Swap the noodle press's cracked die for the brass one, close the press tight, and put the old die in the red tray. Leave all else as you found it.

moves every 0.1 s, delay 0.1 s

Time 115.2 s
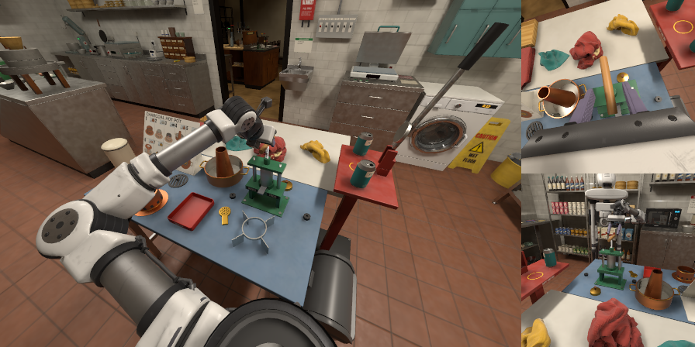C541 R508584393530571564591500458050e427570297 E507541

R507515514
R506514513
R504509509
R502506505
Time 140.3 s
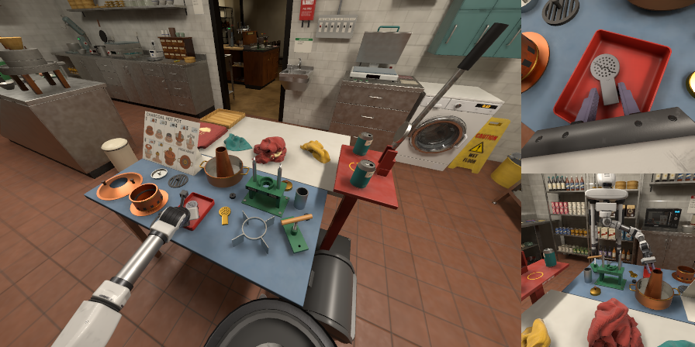C541 R423668377487575565598500520036e419612250 E507541

R506481483499501500500
R510470478498501500514
R520463479497501499500
R531461484495501499500
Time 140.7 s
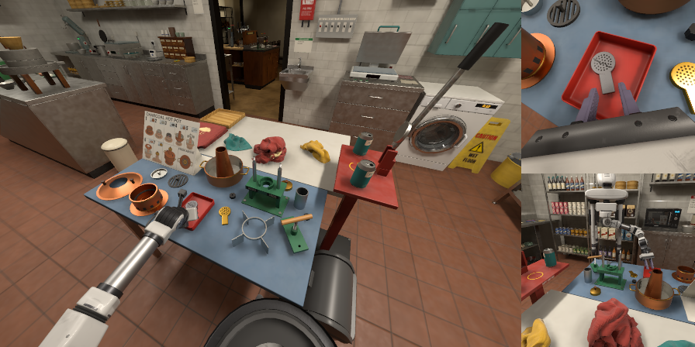C541 R426659370487576564598501519036e418607245 E507541

R540462489493501498500
R546466491492502498500
R549484492492502498500
R551504492492502499500
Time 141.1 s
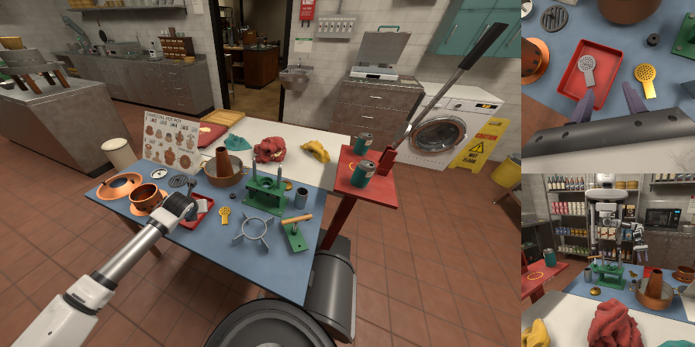C541 R442645365490582557599500517050e415598246 E507541

R549522493492502498500
R544531494492502498500
R531530498494501499500
R519524501
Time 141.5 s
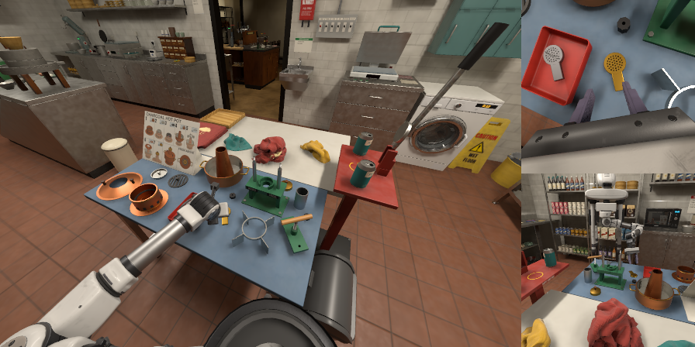C541 R460654362493588548599500514050e416599256 E507541

R508515503499500500500
R502508502
R500503502
hold
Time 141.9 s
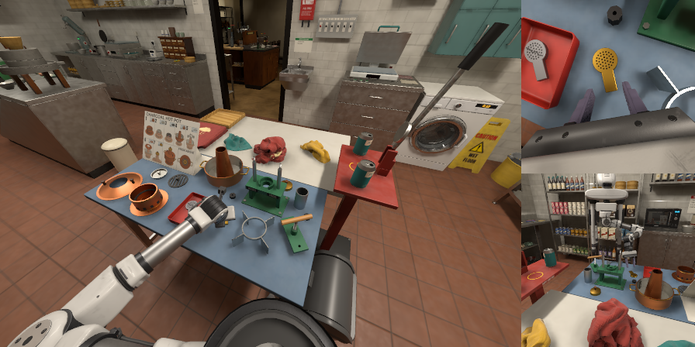C541 R464659363493588546599500514050e417603261 E507541

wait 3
R500502502500501500490
R500505504
R500511507500502500500
R500516509
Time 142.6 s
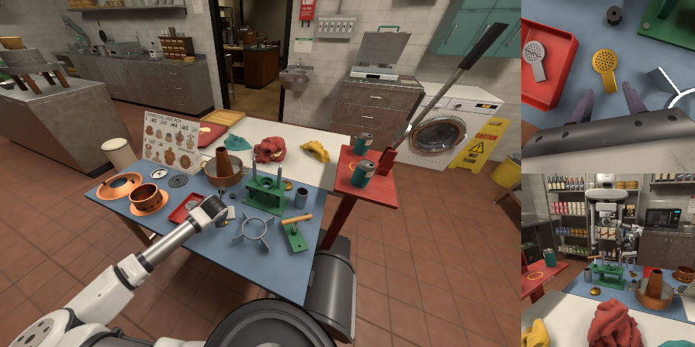C541 R464660364494588546599500514050e417603262 E507541

R499517510
R499515509
R499511506
R500506503
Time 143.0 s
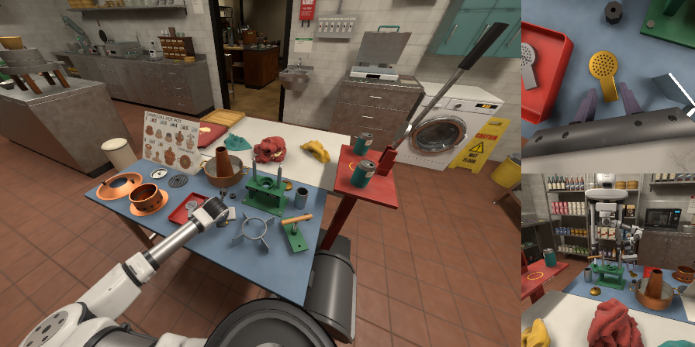C541 R464666368494588546599500512040e418606264 E507541

R500502501
hold
hold
R500500500500500500474
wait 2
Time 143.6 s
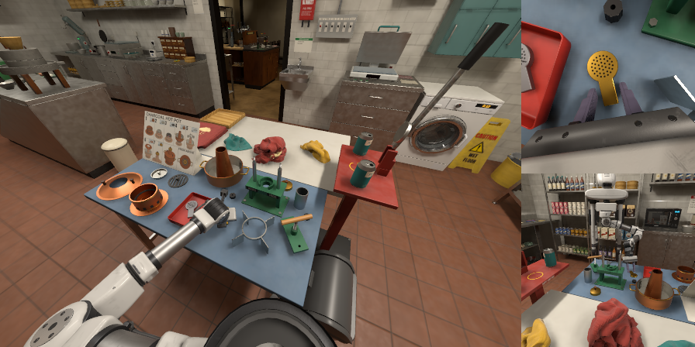C541 R464668368494588546599500512040e419607265 E507541

hold
hold
hold
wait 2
R500494500
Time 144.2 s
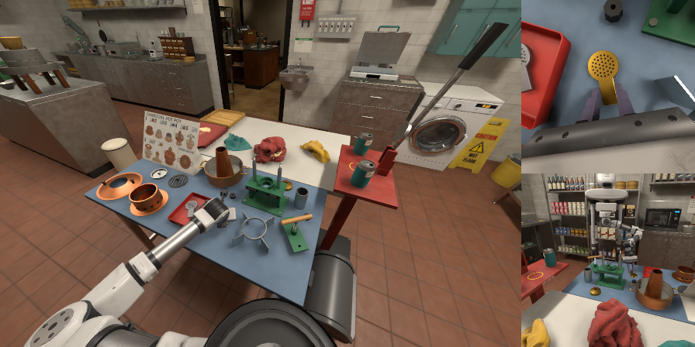C541 R464668368494588546599500512026e419607265 E507541

R500486500500501500500
R503473501500502500500
R508463501501504500500
R520456501501510500500
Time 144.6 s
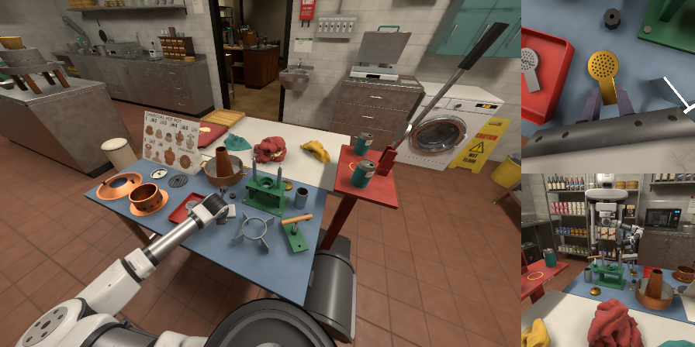C541 R464661369495589546599500511026e418604265 E507541

R531454502501516500500
R539454502500520500500
R543456502500521500500
R545460502500521500500
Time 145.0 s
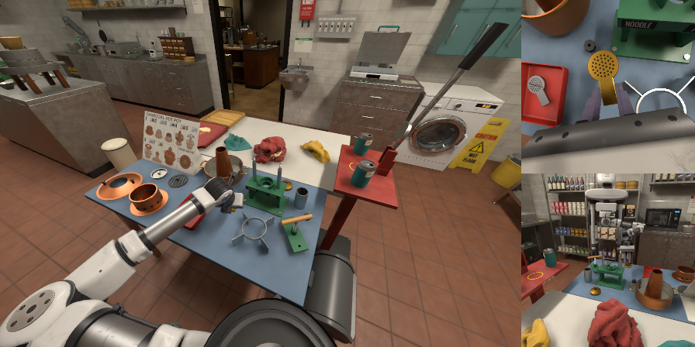C541 R477643369505589546599500488026e417594270 E507541

R546466504501521500500
R544477509501518500500
R540488516501514499500
R532497527500508499500
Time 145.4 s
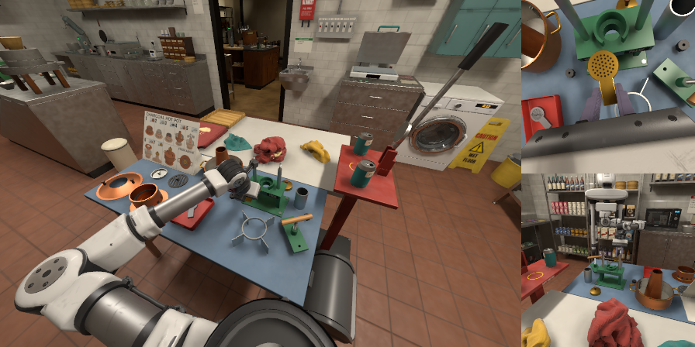C541 R495632371517589543593501462026e419587281 E507541

R525501534
R517502532
R512501525501500500500
R506500516
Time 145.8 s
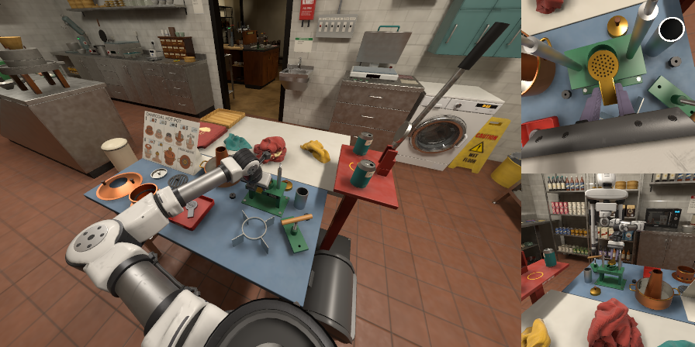C541 R504632383520589541591500458026e426586296 E507541

R503500509
hold
hold
hold
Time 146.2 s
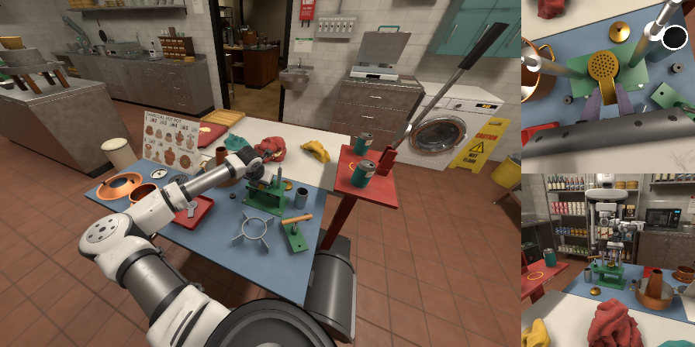C541 R506633387520589542590500457026e428586300 E507541

R500499500501500500500
hold
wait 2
R499501499
R499503500
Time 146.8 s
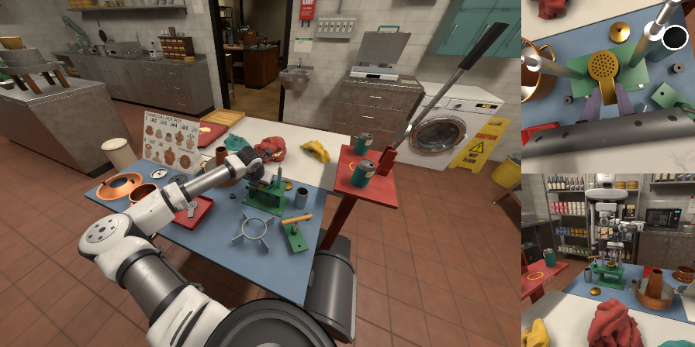C541 R506633387520589542590500457026e428587300 E507541

R499508500
R500511500
R500514500
R500513500
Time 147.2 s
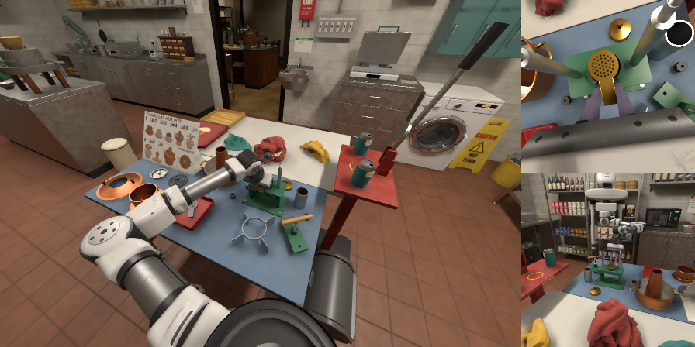C541 R505636387520589542590500457026e428588299 E507541

R500510500
R499505500
hold
hold
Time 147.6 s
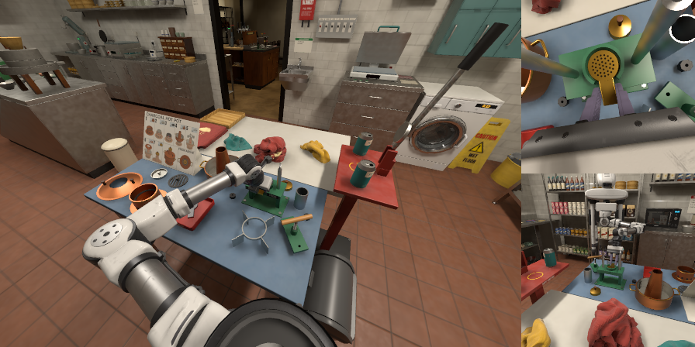C541 R506640387520588543590500457026e428590299 E507541

R500500500500500500500
hold
hold
hold
R500499500
hold
hold
hold
R500500500500500500512
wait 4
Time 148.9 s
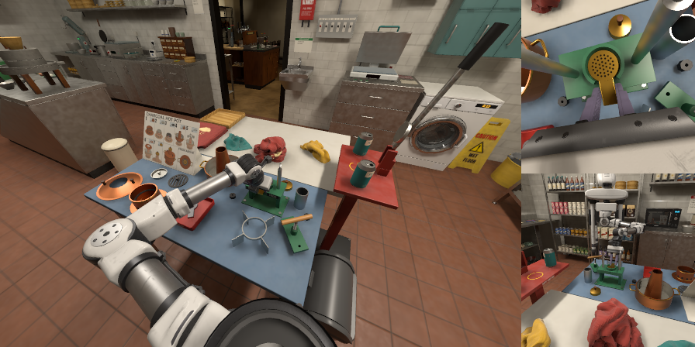C541 R505640387520588542590500457026e428590299 E507541

hold
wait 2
R498499495
R496497489
R494492481
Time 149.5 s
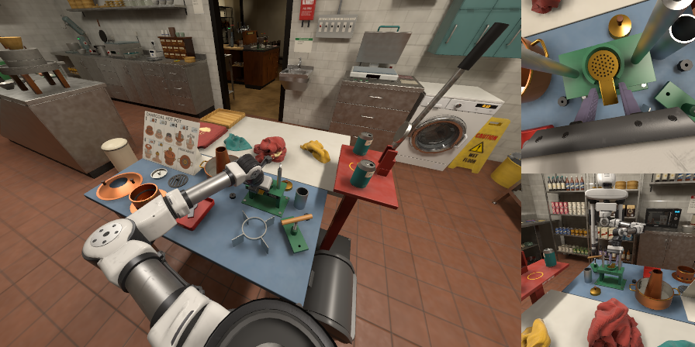C541 R505639386520588542590500457038e428590299 E507541

R497488477501499500540
R513488480503496499500
R532492487506493498500
R550497494508490497500
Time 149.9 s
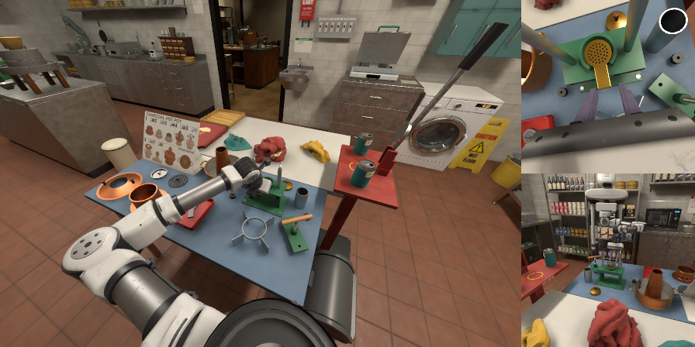C541 R505635378519587545591501459038e425589294 E507541

R559501499509489496500
R562504501510489496500
R559507501510489497500
R556510501510489498500
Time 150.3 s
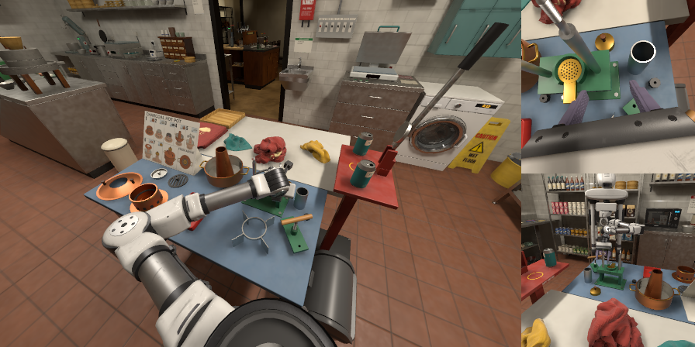C541 R527635377516580557596500473078e434593307 E507541

R551511502510490498500
R538512505507493499500
R523511507504496499500
R510508507502498500500
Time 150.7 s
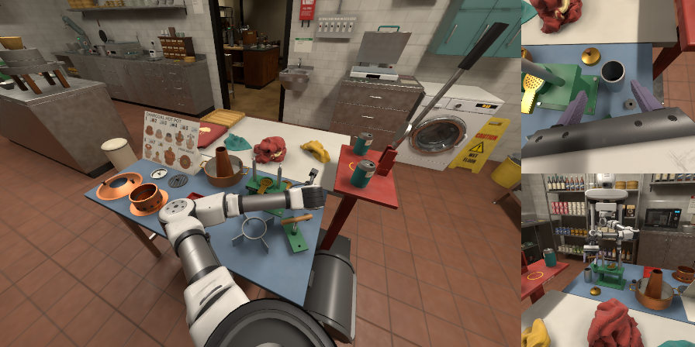C541 R545639377510573568599500485078e452600322 E507541

R503505505501499500500
R500503502
hold
hold
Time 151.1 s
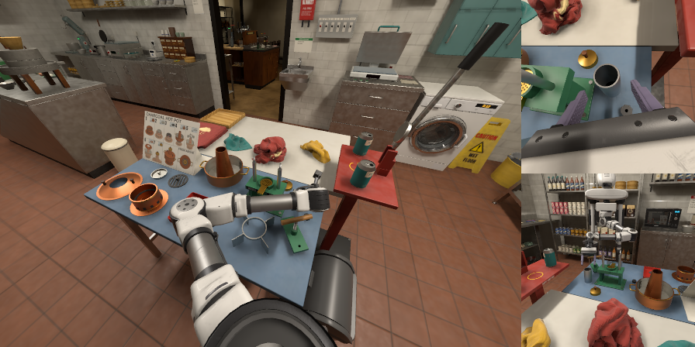C541 R550642380508571570599500488078e455601324 E507541

hold
hold
R500502503500500500496
R500505506
R501511511
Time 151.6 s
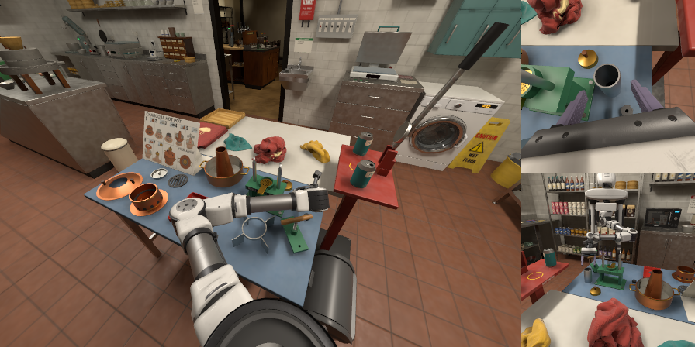C541 R549643380508571570599500488078e455602324 E507541

R502516515
R502520520
R502521521
R502519519
